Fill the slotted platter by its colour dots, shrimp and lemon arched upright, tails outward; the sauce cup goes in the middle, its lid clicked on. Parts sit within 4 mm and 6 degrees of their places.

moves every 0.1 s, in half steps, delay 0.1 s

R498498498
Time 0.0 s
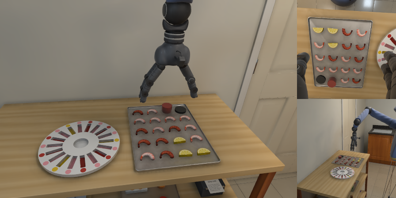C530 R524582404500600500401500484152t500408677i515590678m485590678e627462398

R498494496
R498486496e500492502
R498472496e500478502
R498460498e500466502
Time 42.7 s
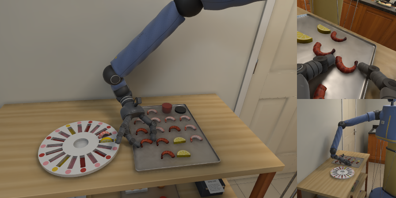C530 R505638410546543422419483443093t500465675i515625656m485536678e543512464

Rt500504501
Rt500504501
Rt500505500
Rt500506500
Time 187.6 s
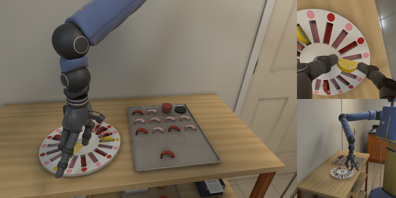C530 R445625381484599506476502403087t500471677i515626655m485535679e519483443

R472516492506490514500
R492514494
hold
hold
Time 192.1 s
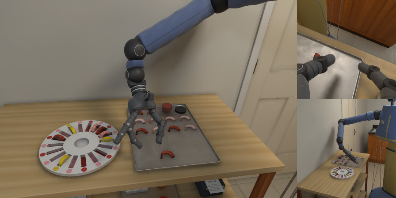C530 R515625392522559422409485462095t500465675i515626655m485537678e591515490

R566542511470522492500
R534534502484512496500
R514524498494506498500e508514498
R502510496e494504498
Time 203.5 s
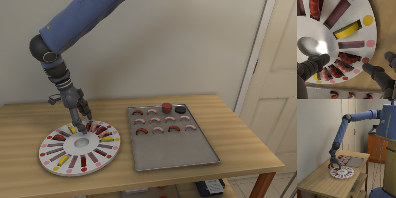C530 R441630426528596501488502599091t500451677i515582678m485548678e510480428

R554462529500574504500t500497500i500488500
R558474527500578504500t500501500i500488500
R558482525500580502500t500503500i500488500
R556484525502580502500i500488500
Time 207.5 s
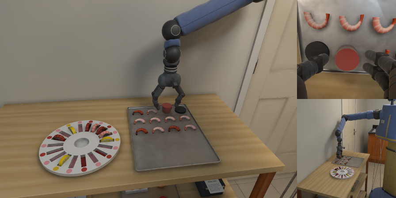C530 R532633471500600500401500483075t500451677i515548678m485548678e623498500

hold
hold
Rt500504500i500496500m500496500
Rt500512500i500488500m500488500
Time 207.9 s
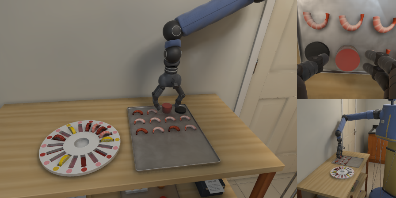C530 R532633471500600500401500484074t500451677i515548678m485547678e624498500

Rt500512500i500488500m500488500
Rt500512500i500488500m500488500
Rt500502499i500498499m500498499
Rt500506499i500495499m500495499
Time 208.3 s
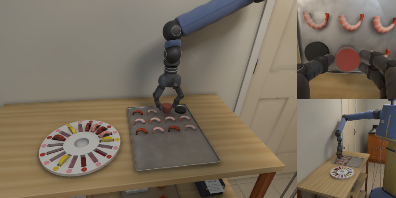C530 R532633471500600500401500484049t500464677i515535679m485535678e624498500

Rt500509498i500493498m500494499
Rt500510498i500492499m500492499
R500496496t500510498i500491499
R500488496m500493499
R502478494i500492498
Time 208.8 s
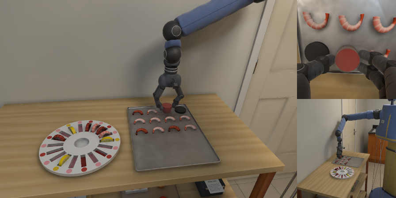C530 R532633471500600500401500484045t500466676i515534678m485533678e624498500

R508468480
R517466458
R525474430e502492500
R535486410
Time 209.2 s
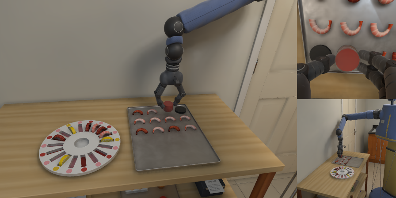C530 R534628467499600500401499484045t500466676i515534678m485533678e626497500

R541494397
R545498391
R543498391
R543498391e474518494
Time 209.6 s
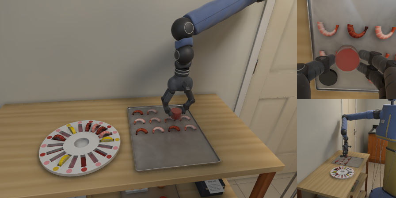C530 R542626446499600501401499484045t500466676i515534678m485533678e625498500

R543498391e466516494
R539498396
R535508412
R527516432
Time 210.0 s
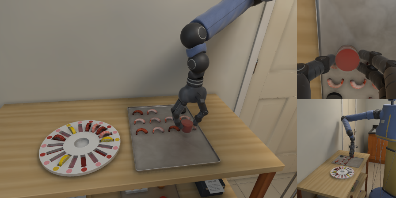C530 R551627423499600501401499484045t500466676i515534678m485533678e617503498

R516524462
R506524484
R504518494
R502506496
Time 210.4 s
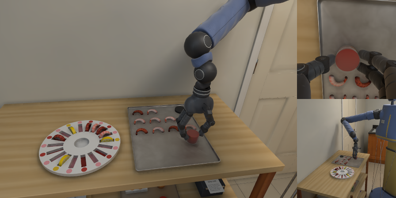C530 R554632414499600500401500484045t500466676i515534678m485533678e612509496

hold
hold
R500498498t500507499i500494499m500495499
Rt500502500i500498500m500498500
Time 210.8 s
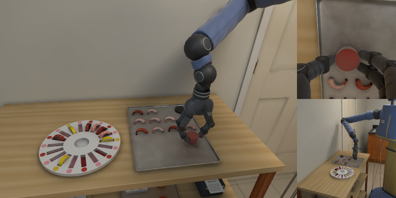C530 R554633414499600500401499484045t500466676i515534678m485533678e612509496

Rt500499500i500501500m500501500
Rt500498500i500502500m500502500
Rt500497500i500503500m500504500
Rt500496500i500504500m500504500
Rt500489500i500511500m500511500
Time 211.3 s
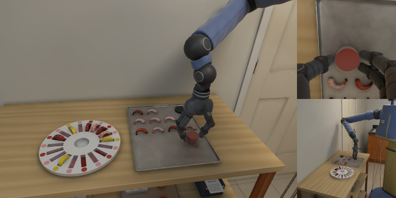C530 R554633414499600500401499484051t500463677i515537678m485536678e612509496

Rm500510500
Ri500507500
hold
R502496496
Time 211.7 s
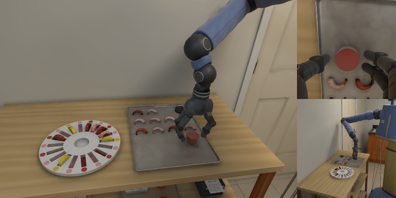C530 R554633414499600500401499484071t500453677i515546678m485546678e612509496

R502488496t500499500
R500478496
R498460490496500498500
R496448478488500498500e518468510
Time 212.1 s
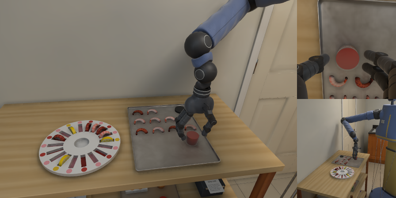C530 R554628413500600499401500484072t500452677i515546678m485546678e612507497

R491454456474500496500e528474510
R485470432458498493500e532490504
R481496414446498489500
R477520408442500489500
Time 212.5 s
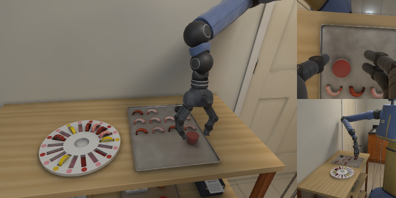C530 R552622402504597477401500483072t500452677i515546678m485546678e615504498

R479540418448500491500
R485550436458500495500
R493548454474502498500
R500538464486502498500
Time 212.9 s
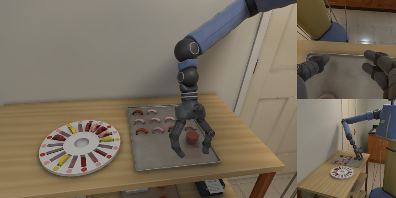C530 R548631386510584447401500483072t500452677i515546678m485546678e615513495

R507522458e490520492
R511510448e484516492
R513502436
R515500426
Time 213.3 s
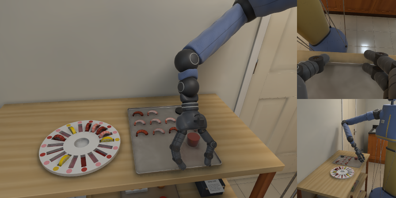C530 R549635375509582444401500484072t500452677i515546678m485546678e611520493

R515500420m500501501
R515500420500498500500
R515500420m500501501e464530480
R515502420m500501501e462530480
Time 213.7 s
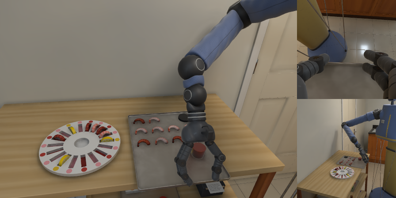C530 R552635359509582444401500484072t500452677i515546678m485546678e604527489

R515502422e464532478
R515500426e466534476
R513500436e470528478
R511498452m500501500
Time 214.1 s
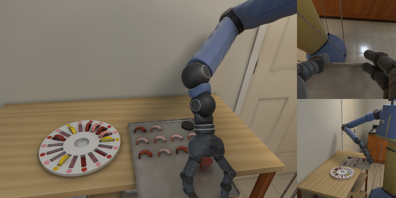C530 R554635345509582444401499484072t500452677i515546678m485547678e596534484

R506492474
R504484492
R500482502
R500484502m500499500
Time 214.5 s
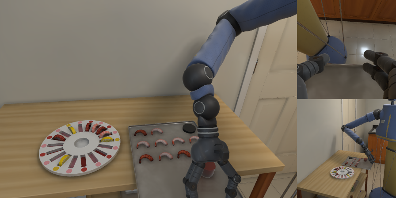C530 R555633342509582444401500483073t500452677i515546678m485547678e594535483

hold
hold
hold
R500498498
hold
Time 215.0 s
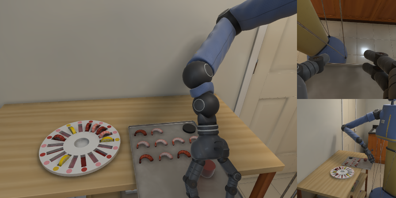C530 R555631342510582444401500483072t500452677i515546678m485547678e594534483

R500498498
R500500498
hold
R500498498
hold
Rt500510500i500512500m500490500
Ri500521500
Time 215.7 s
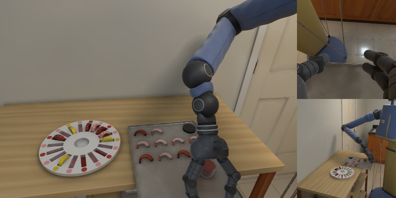C530 R555632342510582444401500483072t500452677i515547678m485546678e594534483

Ri500520499
Ri500522497
Ri500522496
Ri500521495
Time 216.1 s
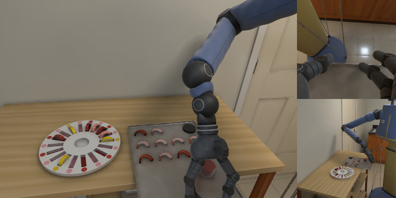C530 R555632342510582444401500483071t500462677i515573677m485537678e594534483

Ri500520494
Ri500516494
Ri500513496
Ri500509497
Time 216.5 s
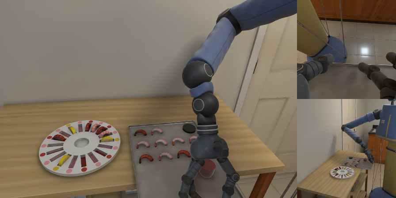C530 R555632342510582444401500483082t500462677i515595671m485537678e594534483

Ri500508497
Ri500508497
Ri500507497
R500496498i500507497
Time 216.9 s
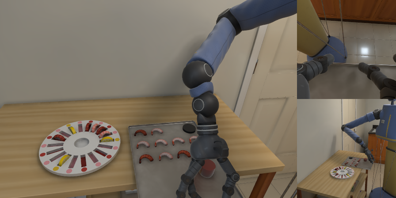C530 R555632342510582444401500483087t500462677i515606667m485537678e594534483

R498484500i500507497
R492472508496500500500i500506497
R472460526490498502500i500507496
R451456545484494502500i500507495e530452528
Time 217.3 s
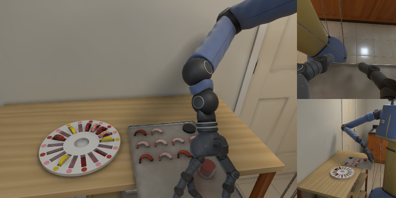C530 R553628344510581442401499483092t500462677i515616663m485537678e597530486

R435468563478492502500i500507495e532452528
R421484575474492504500i500507495e530464522
R413496581472492504500e518478512
R413504583472492502500e500488504
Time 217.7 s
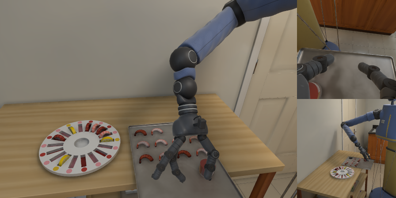C530 R538622359511570430403494478097t500462677i515626656m485537678e601522490

R415508581472492502500e482496496
R415510581472492502500e464500490
R417516577474492500500e446506481
R423526571476494500500e432512473
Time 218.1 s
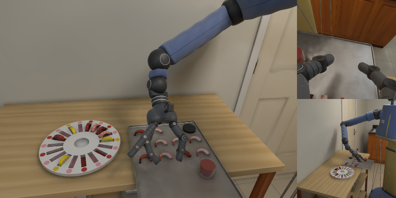C530 R522623375515556418404488474096t500462677i515625657m485537678e596522489

R441536553482496500500
R460540535488496500500
R482532516
R494522504
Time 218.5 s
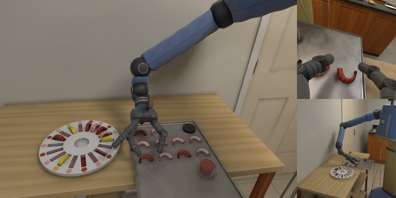C530 R508630388519543412405484472096t500462677i515625657m485537678e583525483

R502510498500500500500
hold
hold
R500498496
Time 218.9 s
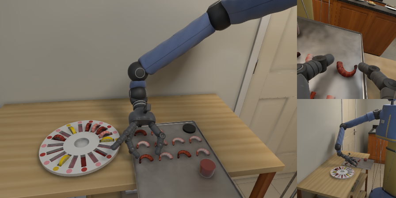C530 R508633389519542411405484472096t500462677i515625657m485537678e581526481

hold
hold
hold
R502496496
hold
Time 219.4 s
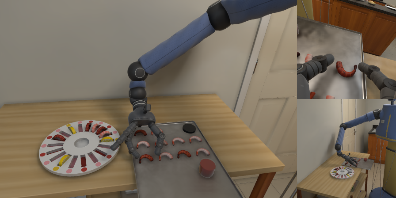C530 R507633388519542411405484472096t500462677i515625657m485537678e581526481

hold
hold
R498500496500494500500t500502499
R494502492500484500500
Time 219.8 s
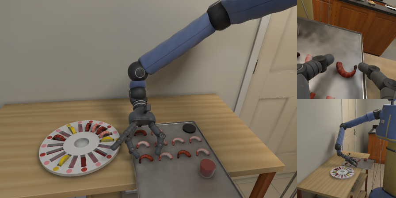C530 R507633388520542412406484471096t500462677i515625657m485537678e579526481

R490504492502478500500t500502499
R492504494502484500500
R498506496
R504508498
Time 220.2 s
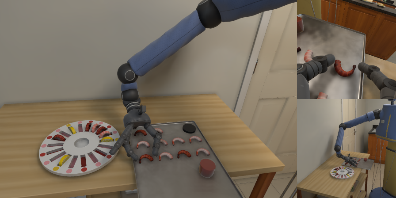C530 R506635388529542414409484461094t500464676i515625657m485537678e569524476

R506508498
R508506498
R508504498
R510504500
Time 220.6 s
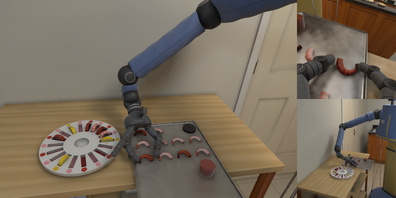C530 R507637388529542414409484461094t500464676i515625657m485537678e568524476

R510504500
R508502498
R504500498
hold
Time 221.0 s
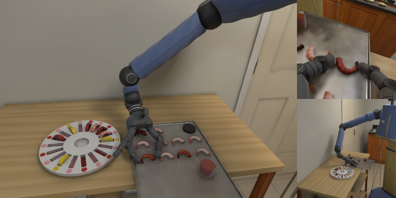C530 R509638388529543414409484461094t500464676i515625657m485537678e569525476

Rm500499500
Rm500498499
Rt500502500m500500499
Rt500505501m500494500
Rm500495500
Rt500506500m500496500
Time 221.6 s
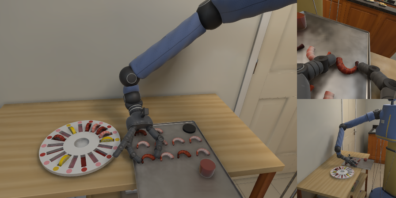C530 R509638388529542414409484461091t500467676i515625657m485536678e569525476

Rt500507499m500495500
Rt500509498
Rt500509498
Rt500509498m500493499
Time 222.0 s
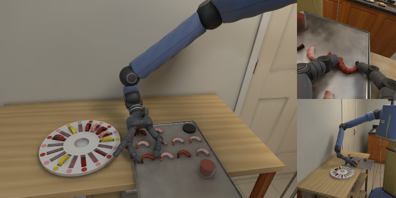C530 R509638389529542414409484461086t500473676i515625657m485536679e569525476

hold
Rt500508498
Rt500508498
Rt500508498
Rt500508498
Rt500508498m500493499
R502498496
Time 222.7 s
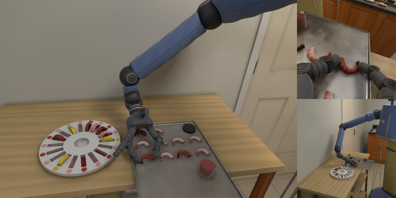C530 R509638389529542414409484461083t500475676i515625657m485537679e569525476

R502494496
R494480496502498502500
R484460496508498504500
R464446496518498508500e486452510
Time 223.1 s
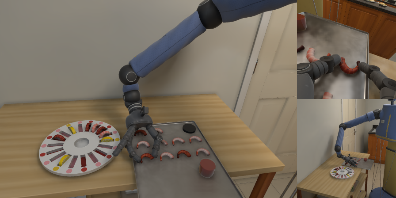C530 R507634388529545416410484460083t500476676i515625657m485538679e570522477

R438440495530496512500
R414444495540496517500
R400458493546494521500
R394470491550492523500e418430465
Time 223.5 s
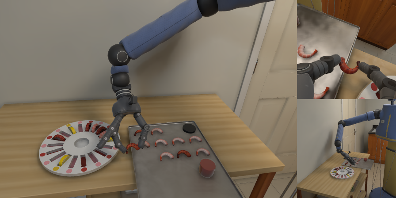C530 R490624388525569432413485453083t500476676i515625657m485538679e560509477

R392480491552494525500e411432455
R390486493552494525500
R390488493552494527500
R392492493552494529500
